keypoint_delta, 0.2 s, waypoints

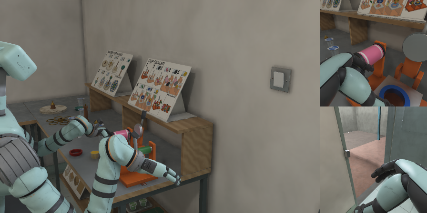R 27 479 887, 44 71 55, 79 -1 -61, 62, tips 12 2 104, 17 76 106, 3 76 106. L -220 564 1402, 72 69 3, 5 0 -100, 52, tips 13 6 104, 13 -81 106, 5 -36 62. Base. Camera 731, 0 27 96, 100 0 0

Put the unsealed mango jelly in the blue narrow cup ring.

R500500500496500503503500497t500500500i500500500m500500500 L482467512503499515496499502t500496500i499500499m500499499 B500500500
